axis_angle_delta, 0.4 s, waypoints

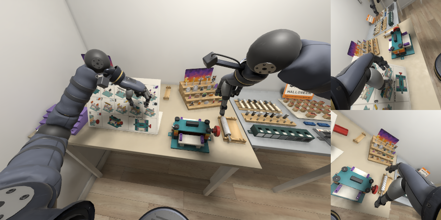R 500 -99 268, 0 0 -100, 100 0 0, 96, tips 15 -12 123, 23 106 124, 6 106 125, -10 40 66, -22 39 60. L 481 230 203, 0 0 -100, -50 87 0, 35, tips 15 -22 125, 24 -71 126, 6 -72 125, -10 -40 66, -21 -39 60. Base. Camera 132 21 522, 72 18 -67, 25 -97 0

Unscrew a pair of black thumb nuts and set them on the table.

right position: -0.1 0.1 0.1; rotation: 0.01 -0.02 1.00 3.5; gripper: 9.3; thumb: 0.0 0.6 0.1; index: 0.0 -1.0 0.1; middle: 0.0 -0.7 0.0; ring: 0.0 0.0 0.0; little: 0.0 0.1 0.1
left position: -0.1 -1.0 0.1; rotation: 0.00 -0.01 -1.00 4.0; thumb: 0.0 0.0 0.0; index: 0.0 0.0 0.0; middle: 0.0 0.0 0.0; little: 0.0 0.0 0.0
base: 0.0 0.0 0.0
